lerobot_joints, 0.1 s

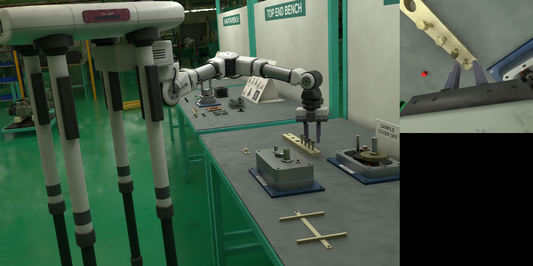R joints -17 100 100 96 81 79 -112, 703 -270 884, 0 0 -100, 57 -82 0, 30. Torso joints 637. Base. Camera -461 -1304 1309, 53 82 -23, 83 -56 -9
{"j1.pos": -16.7, "j2.pos": 99.7, "j3.pos": 100.5, "j4.pos": 95.6, "j5.pos": 81.0, "j6.pos": 78.6, "j7.pos": -111.6, "grip.pos": 27, "t1.pos": 637.2, "forward.pos": 0.0, "left.pos": 0.0, "turn_left.pos": 0.0}

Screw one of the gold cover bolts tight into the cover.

{"j1.pos": -16.7, "j2.pos": 99.7, "j3.pos": 100.4, "j4.pos": 95.6, "j5.pos": 81.0, "j6.pos": 78.6, "j7.pos": -111.9, "grip.pos": 27, "t1.pos": 637.2, "forward.pos": 0.0, "left.pos": 0.2, "turn_left.pos": 0.0}
